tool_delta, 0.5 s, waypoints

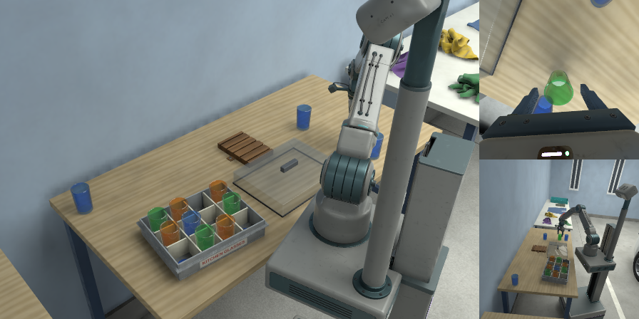R 397 989 1546, 0 100 0, 15 0 99, 84. Base. Camera 1076, -1 59 81, 100 1 0

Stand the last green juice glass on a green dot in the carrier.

R500500508500500500500 B500500500
